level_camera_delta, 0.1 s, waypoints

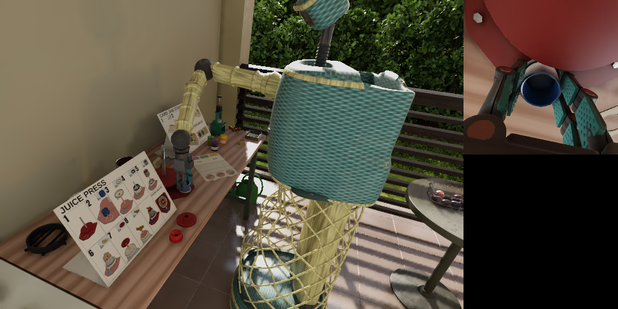R -169 732 1057, 7 100 -2, 35 -1 94, 47. Base. Camera 774, 4 47 88, 100 -8 0

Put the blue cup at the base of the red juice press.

R501502500500500501490 B500500500
